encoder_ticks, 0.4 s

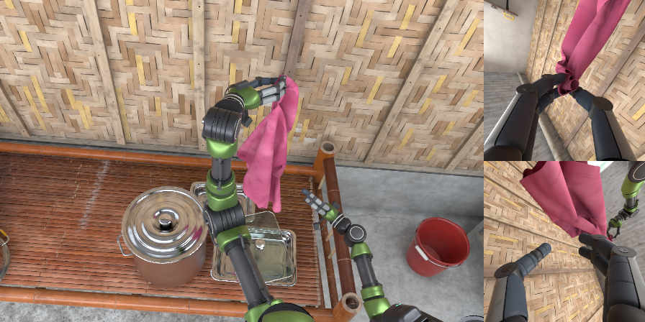R joints -12 19 78 82 -32 -117, 688 76 448, 27 80 54, -79 -13 59, 41, tips 0 -29 144, 12 30 146, -12 29 146. L joints 25 83 94 38 -99 -81, 665 264 1014, 60 -80 -4, 76 59 -26, 0, tips 0 6 146, 12 -7 148, -12 -6 147. Torso joints 448. Camera -176 384 1783, 60 -3 -80, 4 -100 7
1906,2262,2938,2985,1683,721,41,0,-29,144,12,30,146,-12,29,146,2327,2993,3121,2480,919,1122,0,0,6,146,12,-7,148,-12,-6,147,448

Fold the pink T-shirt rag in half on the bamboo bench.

1869,2233,2932,3025,1620,1181,50,0,-34,145,12,33,146,-12,33,146,2279,2978,3219,2307,868,1084,0,0,-25,126,12,20,133,-12,19,133,448
